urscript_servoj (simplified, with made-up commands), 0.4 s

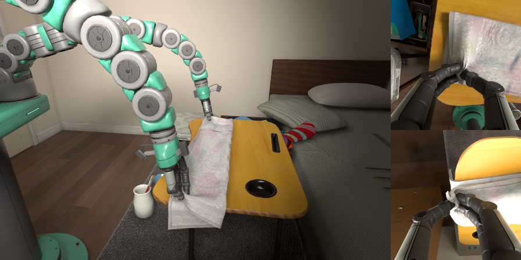R joints 2 19 7 18 -11 13 -83, 761 -333 285, 22 -5 -98, 22 98 0, 0, tips 0 -8 145, 12 7 146, -12 6 147. L joints 0 25 1 7 1 21 85, 880 232 283, 23 -1 -97, -4 -100 0, 0, tips 0 16 145, 12 0 146, -12 0 145. Camera 782 -837 661, 3 92 -38, 100 -4 -1
right: servoj([0.0320, 0.3248, 0.1175, 0.3141, -0.1981, 0.2275, -1.4557])
right: rq_move(255)
right: set_thumb([0.000, -0.008, 0.145])
right: set_index([0.012, 0.007, 0.146])
right: set_middle([-0.012, 0.006, 0.147])
left: servoj([0.0077, 0.4378, 0.0142, 0.1284, 0.0093, 0.3623, 1.4866])
left: rq_move(255)
left: set_thumb([0.000, 0.016, 0.145])
left: set_index([0.012, 0.000, 0.146])
left: set_middle([-0.012, 0.000, 0.145])

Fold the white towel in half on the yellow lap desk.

right: servoj([0.0321, 0.3270, 0.1174, 0.3155, -0.1985, 0.2260, -1.4542])
right: set_thumb([0.000, 0.018, 0.129])
right: set_index([0.012, -0.013, 0.135])
right: set_middle([-0.012, -0.018, 0.134])
left: servoj([0.0088, 0.4421, 0.0157, 0.1231, 0.0139, 0.3704, 1.4815])
left: set_thumb([0.000, -0.011, 0.130])
left: set_index([0.012, 0.020, 0.134])
left: set_middle([-0.012, 0.017, 0.134])
